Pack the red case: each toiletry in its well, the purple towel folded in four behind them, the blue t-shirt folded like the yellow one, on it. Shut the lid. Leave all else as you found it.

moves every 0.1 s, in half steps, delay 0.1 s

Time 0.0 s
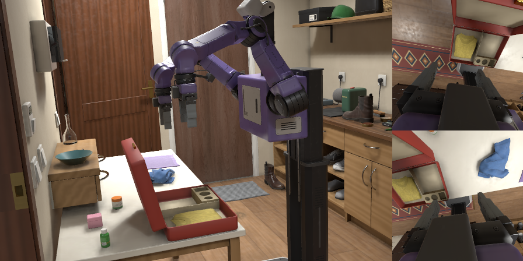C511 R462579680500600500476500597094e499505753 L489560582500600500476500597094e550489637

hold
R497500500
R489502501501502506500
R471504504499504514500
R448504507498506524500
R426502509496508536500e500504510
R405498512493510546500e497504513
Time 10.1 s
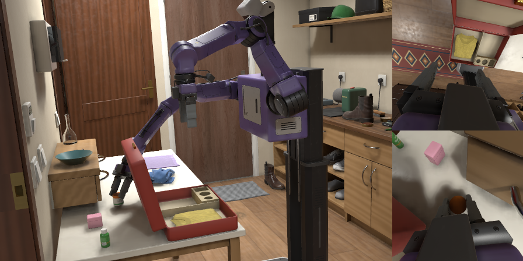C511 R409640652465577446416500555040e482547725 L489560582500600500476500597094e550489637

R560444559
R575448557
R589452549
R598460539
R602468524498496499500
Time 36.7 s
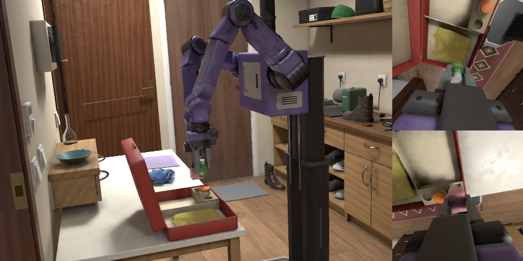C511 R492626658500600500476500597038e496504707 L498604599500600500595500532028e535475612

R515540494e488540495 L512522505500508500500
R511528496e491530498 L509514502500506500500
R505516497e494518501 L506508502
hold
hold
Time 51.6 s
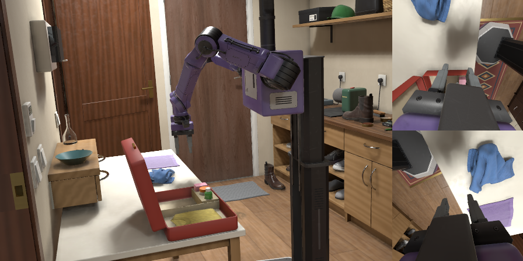C511 R478611745500600500400500500046e517506800 L479611693500600500600500501044e510495644

B500500439
B500500434
B500500429
R502498501 B500500425
B500500422
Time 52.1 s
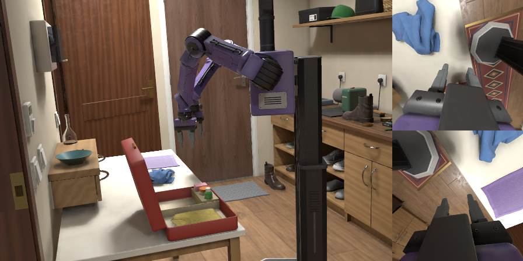C511 R495611771500600500403500525046e547506814 L483611719500600500597500475044e501496664

B500500419
B500500417
B500500416
B500500415
B500500415
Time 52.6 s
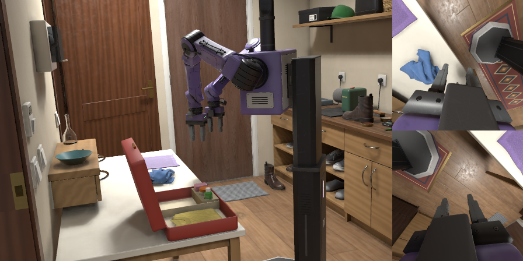C511 R525611794500600500415500553046e587506820 L498611749500600500584500446044e498496691

B500500415
B500500417
B500500419
B500500422
B500500425
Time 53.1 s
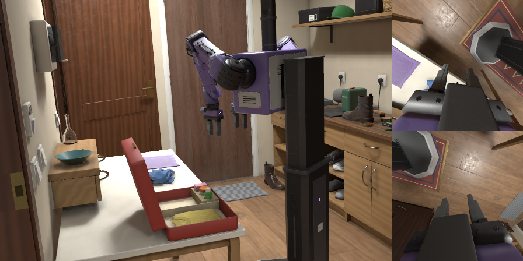C511 R560611808500600500435500576046e627506813 L520611773500600500564500423044e503496717

B500500429
B500500433
B500500439
R498500499 B500500444
B500500450
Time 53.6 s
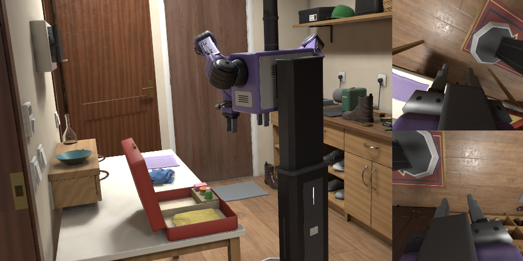C511 R589611810500600500456500590046e656506799 L543611786500600500544500410044e512496737

B500500457
B500500464
B500500471
L497500500 B500500478
R497500500 B500500485
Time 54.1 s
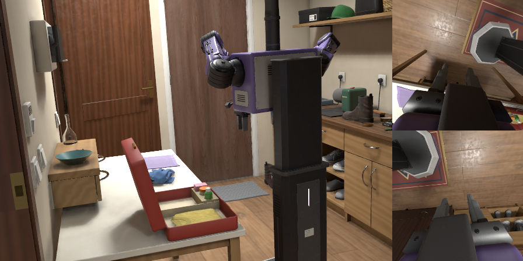C511 R605611809500600500468500595046e669506789 L555611791500600500532500405044e519496745

L496500499
B503500498
B509500501
L499500502 B519500500
B528500500
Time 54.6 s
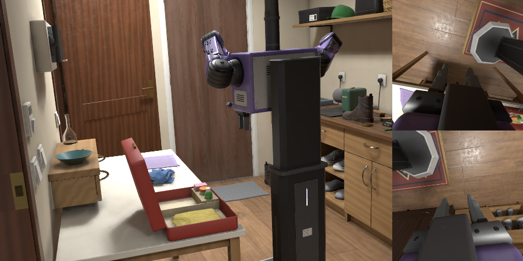C511 R605611812500600501469500595046e669506792 L555611794500600500531500405044e518495750

B537500500
B545500501
B552500500
B557500500
B562500500
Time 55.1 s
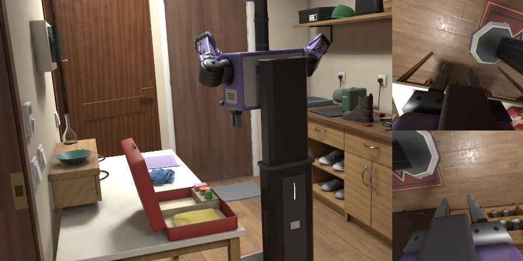C511 R595611835500600500469500595046e659506815 L545611817500600500531500405044e508495773

L499500502500498500500 B566500500
B569500499
B571500499
B571500500
B570500500
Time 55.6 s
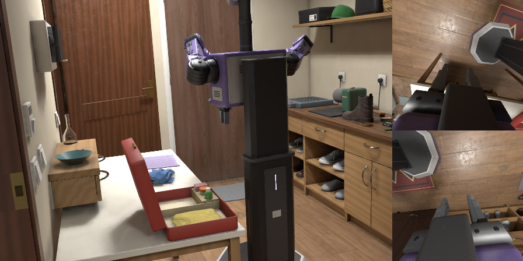C511 R581611870500600500469500595046e645506849 L531611852500600500531500405044e494495807

L501500498 B568500500
B564500499
L501500498 B560500499
B555500499
R500498497 B548500500
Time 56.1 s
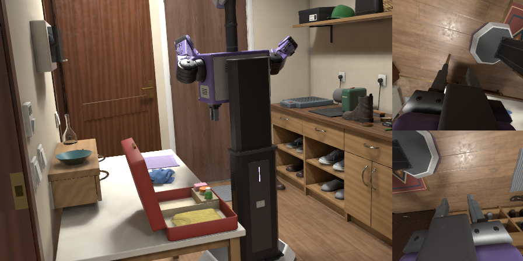C511 R568611901500600500469500595046e633506880 L519611883500600500531500405044e482495838

B540500500
B532500500
B524500500
B515500500
B507500500
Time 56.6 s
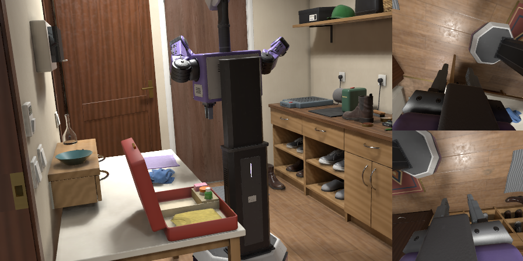C511 R562611916500600500469500595046e627506895 L513611898500600500531500405044e476495853

B501500504
B499500510
B499500519
B500500526
B500500533
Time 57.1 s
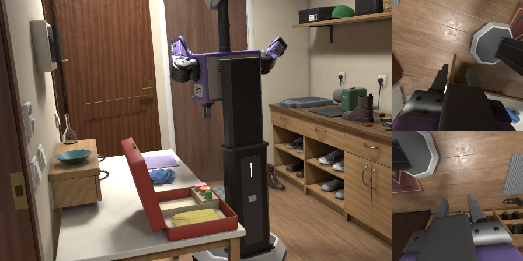C511 R557611916500600500465500594046e622506899 L508611896500600500536500407044e473495850

L497500500 B500500540
R498500499 B500500547
B500500553
L498500499 B500500558
R497500500 B500500564
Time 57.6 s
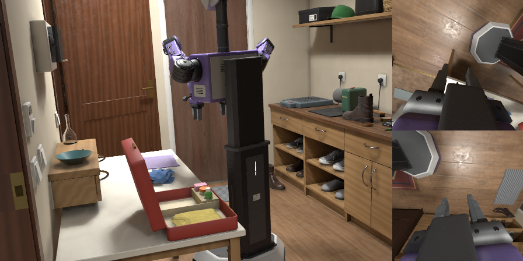C511 R534611917500600500448500586046e602506912 L490611889500600500552500415044e464495837

B500500569
L498500499 B500500573
B500500576
B500500579
B500500582
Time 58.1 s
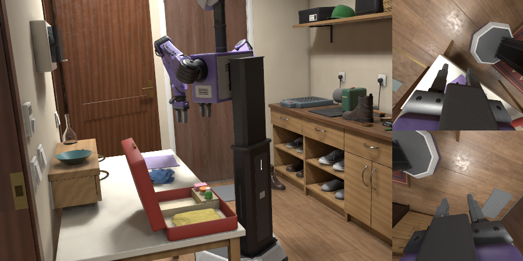C511 R501611910500600500427500568046e567506924 L466611871500600500573500432044e456495814

B500500584
R498498499 B500500585
B500500585
B500500585
B500500584
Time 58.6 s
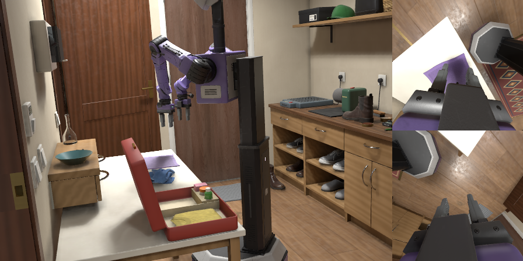C511 R467611892500600500409500542046e526506925 L447611844500600500591500458044e454495786

B500500582
B500500580
B500500577
B500500573
B500500568
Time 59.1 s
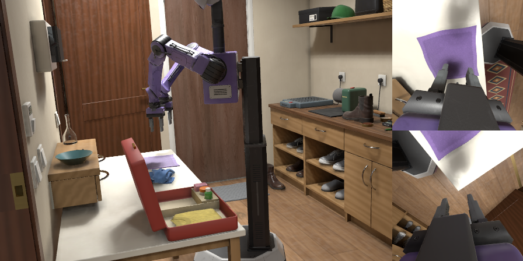C511 R442611866500600500401500514046e489506915 L437611814500600500599500486044e460495761

R502500501 B500500564
B500500559
B500500553
R502500501 B500500546
B500500540
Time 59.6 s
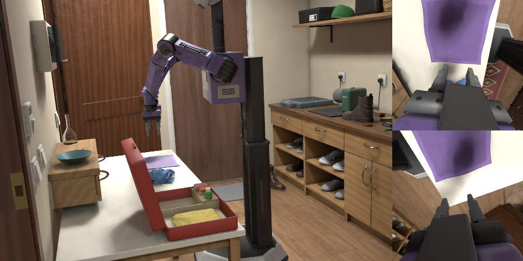C511 R430611844500600501400500493046e465506901 L435611792500600500600500508044e469495745

B500500533
R502500501 B500500526
L500500503 B500500518
B500500511
R500500503
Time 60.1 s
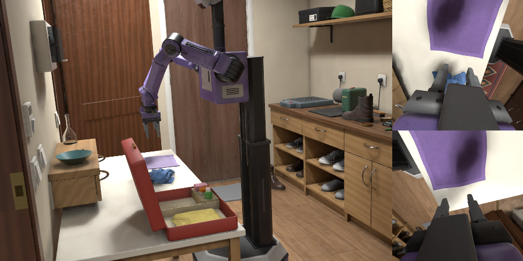C511 R426611834500600501401500484046e456506894 L436611782500600500599500516044e474495739

hold
hold
hold
hold
R500516497 L500516503e493516496
R501536496500500500497 L499536507e484534494
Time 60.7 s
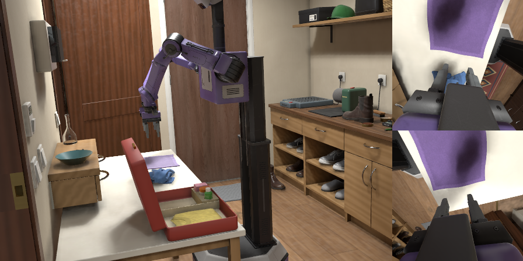C511 R426611834500600500401500484046e456507894 L436611782500600500599500516044e474496739

R501568493500498500500 L497568513500498500500e471568492
R499592492 L494592516e465594489
R500614490 L494614521e465620489
R500622487500498500500 L494624521502498501500e471634494
R502618488499496502500 L495620519e482630500
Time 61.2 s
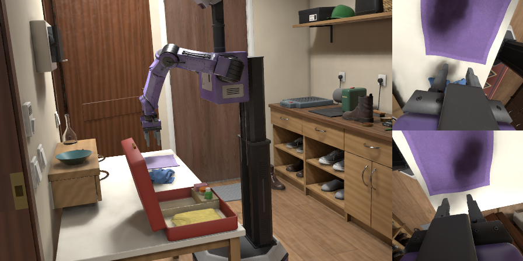C511 R426629833500600501401500483043e447516886 L435628786501600500599499517044e467516737

R502604488 L497606516
R502580494 L500582510499498502500e501586506
R503558497 L501558506
R500540500 L499540502
R500530500 L500530500e504534495
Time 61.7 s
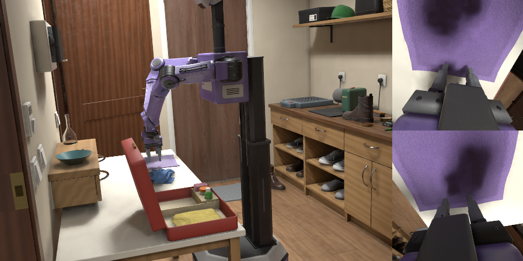C511 R426648831500600500402500482043e443526879 L434647788500600500598500518044e467534738

R500524500500500500500 L500526500e505530491
R500520500 L500522500e504530493
R500514500 L500516500
R500510500 L500510500
L500506500500500500497
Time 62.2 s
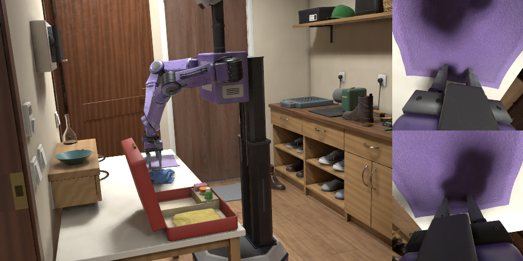C511 R426652831500600500402500482043e442529877 L434652788500600500598500519044e467540738

L500504500
hold
hold
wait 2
R500504500500500500493 L500504500500500500495
hold
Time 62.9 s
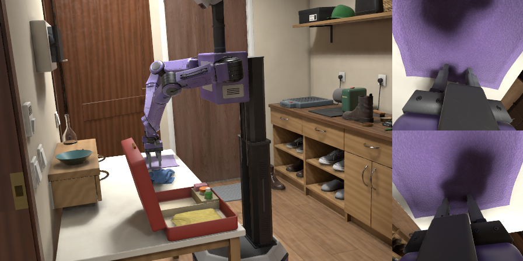C511 R426652831500600500402500481043e442529877 L434652788500600500598500519040e467540738

hold
hold
R500504500498500499494 L500504500500500500493
hold
hold
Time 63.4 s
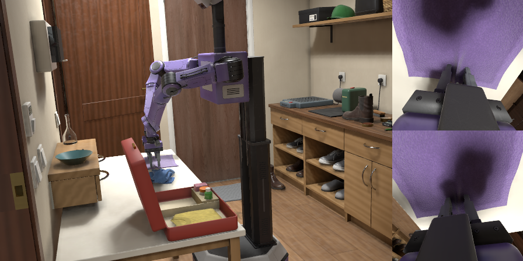C511 R426652831500600500402500481031e442529877 L434652789500600500598500519030e467540738

hold
hold
R500504500500500500495 L500504500500502500495
hold
hold
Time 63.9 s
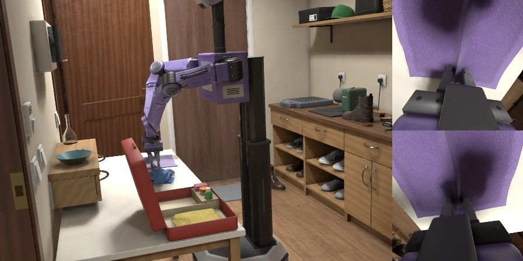C511 R426652831500600500402500481026e442529877 L434652789500600500598500518026e467540738

hold
R500504500500500500493 L500504500500500500494
hold
hold
hold
R500504500501500498495 L500504500501500498494
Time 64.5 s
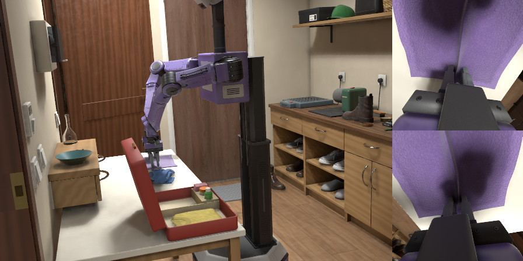C511 R426652831500600500402500481020e442529877 L434652789500600500598500518020e467540738

hold
hold
R500504500500500500500 L500504500500500500500
hold
R500504500500500500494 L500504500500500500495
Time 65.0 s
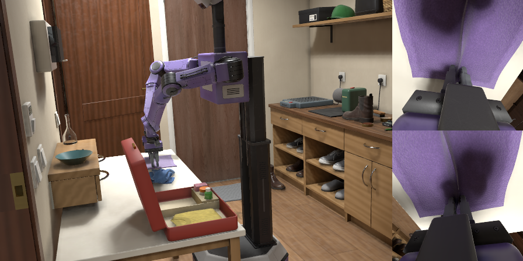C511 R426652831500600500402500481015e442529877 L434652789500600500598500518014e467540737

hold
hold
hold
R500504500500500500497 L500504500500500500497
L500504500500500500497
hold
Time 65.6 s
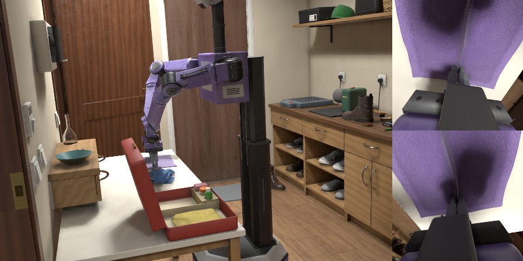C511 R426652831500600500402500482006e442529877 L434652789500600500598500519006e467540737

hold
R500504500498500499497 L501504498498500499497
hold
hold
L503504500500500500500
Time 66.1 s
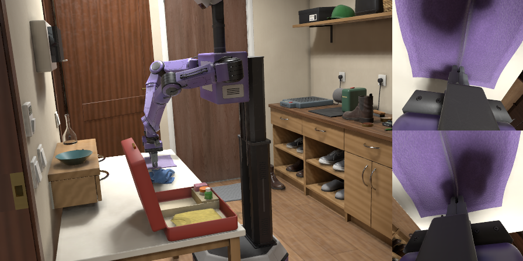C511 R426652831500600500402500481005e442529877 L434652788500600500598500519004e467540737

hold
R502504501500500500504 L501504498500500500504
hold
hold
hold
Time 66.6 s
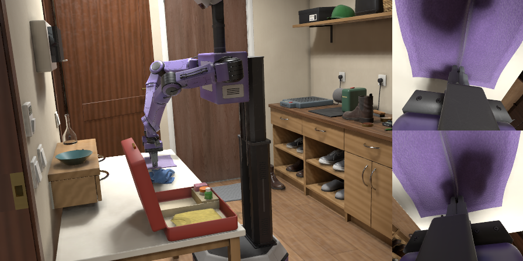C511 R426652831499600500402499481005e442529877 L434652788500600500598500519004e467540737

hold
R500496500 L500494500
R500486500 L500484500
R500468500 L500468500
R502452501e509470520 L500450500
R502436501e512462526 L503434500
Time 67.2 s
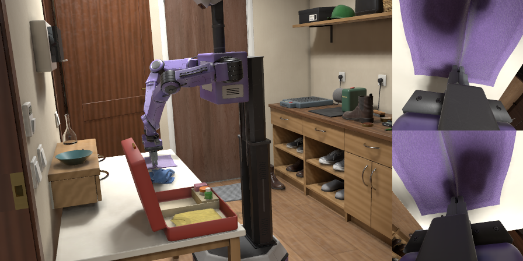C511 R426648831500600500402500481005e443526879 L434648788500600500598500519004e467535736

R502426501e517454532 L503426500
R500420500e519454531 L501422498
R500422500501500498500e520454529 L500422500
R500426500e519458524 L500426500
R500436500e519464524 L500434500
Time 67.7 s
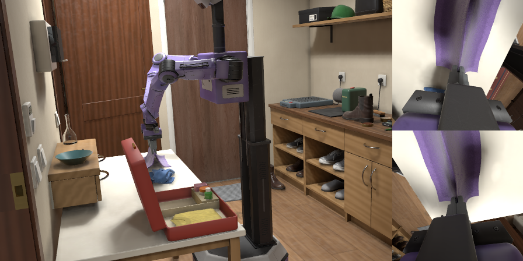C511 R426632831500600500402500482005e447516885 L434632788500600500598500519004e466522733

R502450501 L500448500
R501464498 L500464500
R500480500 L500480500
hold
hold
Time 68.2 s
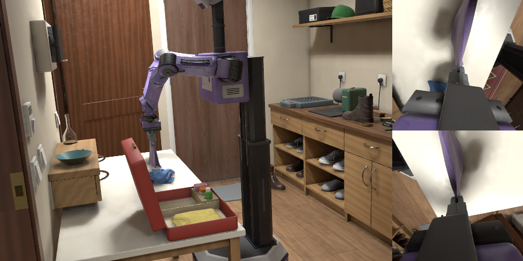C511 R426624831500600500402500482005e449512888 L434624789500600500598500519004e467517731

hold
hold
hold
hold
hold
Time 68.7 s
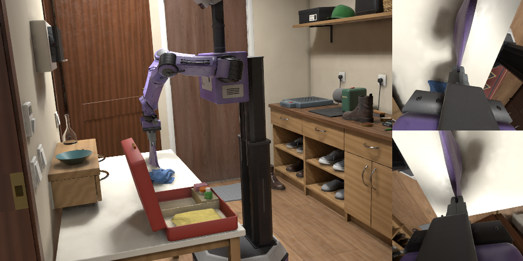C511 R426624831500600500402500482005e449512888 L434624789500600500598500519004e467517731

hold
hold
hold
hold
hold
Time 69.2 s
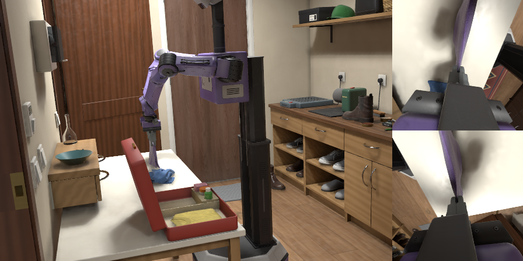C511 R426624831500600500402500482005e449512888 L434624789500600500598500519004e467517731

hold
hold
hold
hold
hold
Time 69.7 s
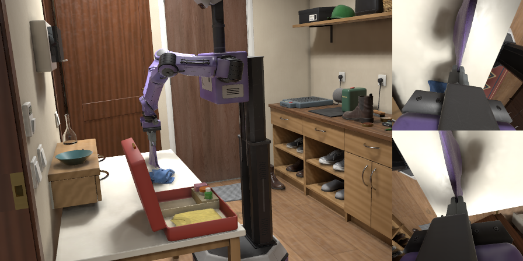C511 R426624831500600500402500482005e449512888 L434624789500600500598500519004e467517731

hold
hold
hold
hold
hold
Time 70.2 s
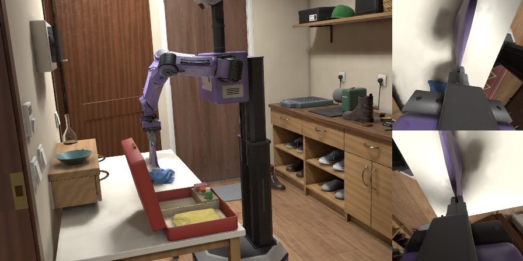C511 R426624831500600500402500482005e449512888 L434624789500600500598500519004e467517731

hold
hold
R487498497500498500500 L490498497
R472496493 L477496494500498500500
R452494486500496500500 L459494487500496500500
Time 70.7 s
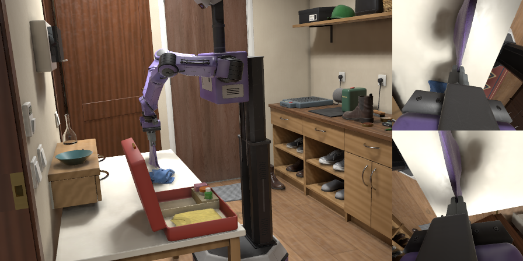C511 R424624831500600500402500481005e449512887 L433624788500600500598500519004e467518731

R437492485500494500500 L446492484500492500500e498520493
R430492481500492500500 L440492485500492500500e497526497
R434492482 L445494486500492500500
R455494489499494502500 L462496490
R478498495 L483498496500498503500
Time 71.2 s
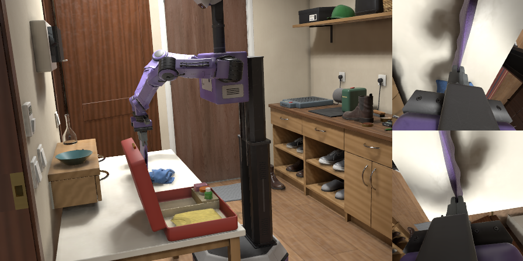C511 R411623827500600500403500477005e446514882 L421623785500600500597500524004e466522731

R506504502499498504500 L506504502499498504500
R526512506499500507500 L526510506498500509500
R538516510498500512500e511500522 L539518509497500510500
R542520511497500513500 L545520511497500513500
R547524512496500515500 L547524512496500515500
